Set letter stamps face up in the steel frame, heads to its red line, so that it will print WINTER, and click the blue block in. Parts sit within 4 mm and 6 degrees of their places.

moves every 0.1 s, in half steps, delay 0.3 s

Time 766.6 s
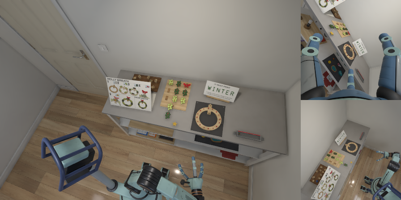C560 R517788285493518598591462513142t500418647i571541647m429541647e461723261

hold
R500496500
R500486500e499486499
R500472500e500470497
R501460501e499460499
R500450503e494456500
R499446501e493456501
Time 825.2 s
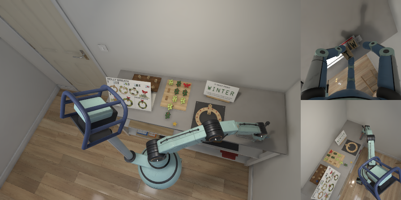C560 R644839339533594510520503402043t500476646i536521647m481512646e546737322

R500516500501500499500
R500508500
R499504499
R499502496
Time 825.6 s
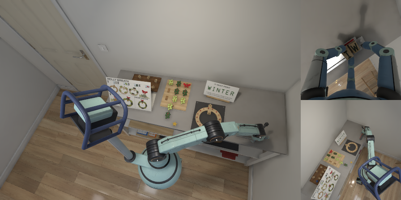C560 R645845339533594510520504402043t500476646i536521647m481512646e548742322

R497502494499500501500
R500502500490500504500
R501504504483500505500t500501500m500499501
R504508507480500505500t500503500m500499502
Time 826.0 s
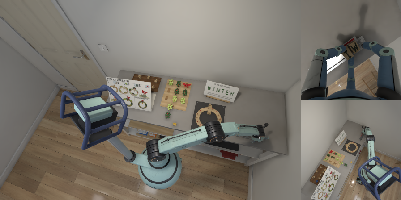C560 R644846339533594511520504402043t500476646i536521647m481512646e548742322

R504508507482500504500t500504500m500498503
R506506503489500503500t500506500
R507504499t500507499m504495500
Rt500507498m505494497
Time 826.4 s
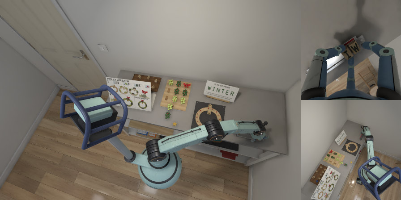C560 R645847339530595499520493402045t500476647i536521647m479513648e549746325

R504506499t500508496m506493495
Rt500508494m504494495
Rt500508493
Rt500507494m505492495
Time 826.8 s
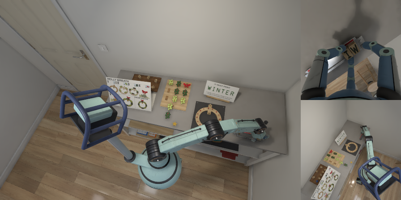C560 R645847339529596496521490403044t500477648i536521647m479513649e550749326

Rm507491495
Rt500505499m506493497
Rt500502500m502498499
R501498499t500499501i501501500m499501501
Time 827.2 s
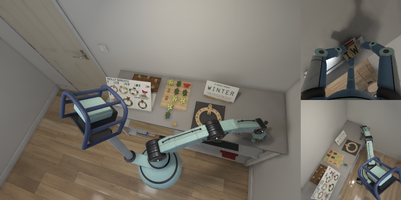C560 R646848339529596496521490403044t500478644i536521647m479513646e550750326

R501496499t500498500m497502501
R501496499i499499500
R501494499i496497500
R500490500i493496500
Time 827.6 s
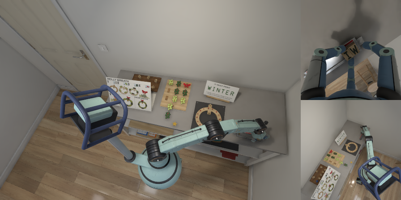C560 R646848339529596496521490403046t500476645i536521647m478514646e550750326

R493478504499498501500i493496500
R480468511499492501500t500495501m496502500
R450464534496478504500t500494501
R418466556493464510500t500494501
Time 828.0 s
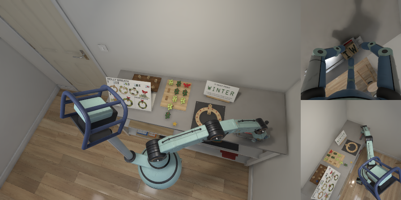C560 R646846339529596496521490403045t500475645i532518647m476515647e550749326

R404472570491458511500t500496501m498501500
R399480574493456513500
R398484579493454513500m499500500
R399486583494454511500
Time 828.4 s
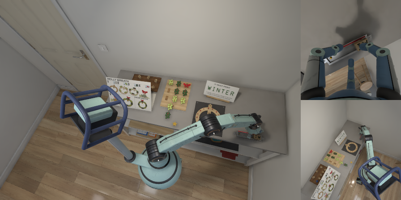C560 R633838348526597498540488409048t500469646i529516647m473517647e544737329

R401488584494456511500
R402490586494456511500
R401492587497456511500
R402494586498458510500
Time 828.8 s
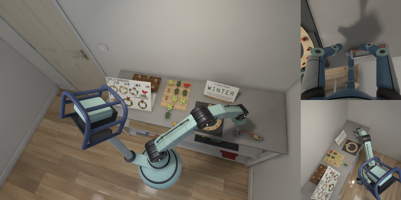C560 R611835365519598501569487428050t500467646i529516647m472517647e533723337

R403494587498458510500
R405494589500458508500
R403496587500458508500
R403496587500458508500
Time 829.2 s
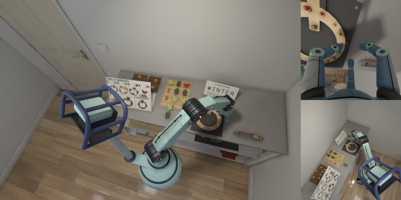C560 R589833384512599503589491455050t500467646i529516647m471517647e523717345

R403496587501458507500
R403496590503458509500
R403496587503458509500
R405498586504458507500
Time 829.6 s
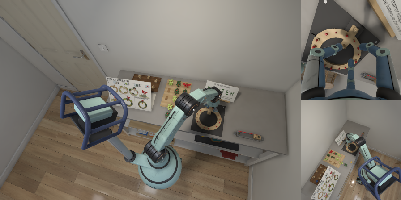C560 R568832403505600505599495485050t500467646i529516647m471517647e514714354

R402498586506458506500
R402498586506458506500
R402498583506460506500
R402500580506460506500
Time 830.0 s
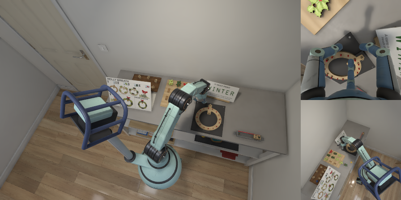C560 R546831422499600508599500517050t500467646i529516647m471517647e505714362

R399500580508458506500
R397500580508456506500
R394502574508456506500
R394504571510456504500
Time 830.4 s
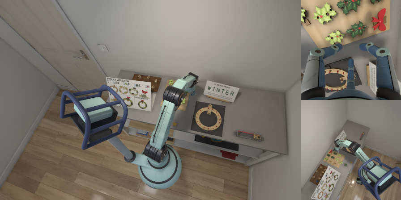C560 R524831440492599510588502547050t500467646i529516647m471517647e497717370

R391504569513456504500
R390506564513456504500
R387508559513456504500
R390510550513460504500
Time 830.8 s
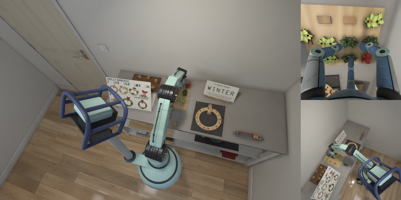C560 R501831456485598512568501573050t500467646i529516647m471517647e488721377

R403514540511466503500
R420518530510474502500
R446520516507484502500
R470518509504492501500
